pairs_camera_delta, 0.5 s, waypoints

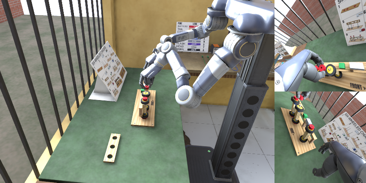R 103 -138 1445, -2 85 53, -87 25 -42, 60, tips 15 9 124, 24 84 125, 6 84 126, -10 41 66, -21 39 59. L 53 -30 1153, -4 86 52, 90 -19 38, 19, tips 15 -28 124, 23 -62 126, 6 -62 125, -10 -43 56, -22 -42 51. Base. Camera 776, 1 -85 -53

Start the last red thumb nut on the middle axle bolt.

R: position x=+1 y=+0 z=+0 grip=+1 thumb thumb_x=+0 thumb_y=+0 thumb_z=+0 index index_x=+0 index_y=+0 index_z=+0 middle middle_x=+0 middle_y=+0 middle_z=+0 ring ring_x=+0 ring_y=+0 ring_z=+0 little little_x=+0 little_y=+0 little_z=-1 | L: position x=-2 y=+8 z=+19 rotation rx=+0.5 ry=-2.5 rz=-1.6 grip=-15 thumb thumb_x=+1 thumb_y=-12 thumb_z=-3 index index_x=-1 index_y=+7 index_z=-2 middle middle_x=+0 middle_y=+6 middle_z=-2 ring ring_x=+0 ring_y=+0 ring_z=+0 little little_x=+0 little_y=+0 little_z=+0 | base forward=+0 left=+0 turn_left=+0.0
